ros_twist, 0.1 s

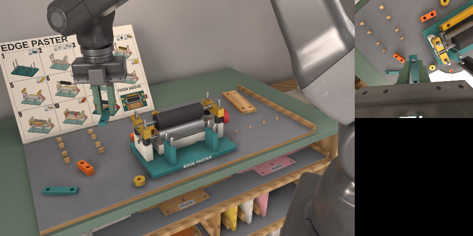R 606 -17 985, 1 0 -100, -86 -51 -1, 17. Base. Camera 122 483 1319, 44 -76 -48, -87 -49 -4

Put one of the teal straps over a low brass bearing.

twist: {linear: {x: -0.107, y: -0.136, z: 0.007}, angular: {x: 0.02, y: -0.02, z: 1.06}}
gripper: {position: 0.000}
cmd_vel: {linear: {x: 0.000, y: 0.000}, angular: {z: 0.00}}
